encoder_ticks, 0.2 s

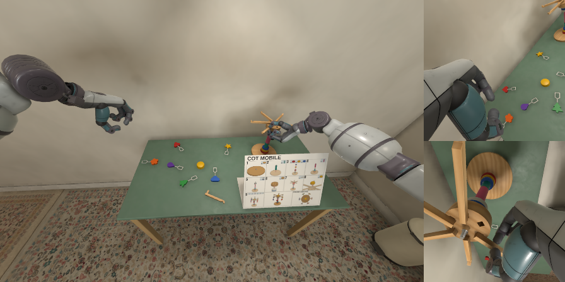R joints 59 60 -48 84 107 -54 133, 799 -358 271, 60 80 -9, -15 0 -99, 2, tips 25 41 133, 27 72 136, 9 56 79. L joints 80 75 -55 121 76 -68 22, 618 331 446, 1 1 -100, -92 39 0, 8, tips 24 -38 133, 26 -78 135, 9 -54 92. Torso joints 528. Base. Head -2 43. Camera 161 -4 788, 73 -3 -69, -4 -100 0
2721,2729,1496,3000,3270,1433,3559,2,25,41,133,27,72,136,9,56,79,2958,2902,1428,3422,2913,1278,2296,8,24,-38,133,26,-78,135,9,-54,92,528,0,0,2048,2021,2541

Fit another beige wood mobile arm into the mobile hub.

2718,2732,1498,3002,3273,1433,3557,4,26,39,133,27,74,136,9,55,79,2958,2902,1428,3422,2913,1278,2296,7,24,-38,133,26,-78,135,9,-54,93,528,0,0,2048,2021,2541
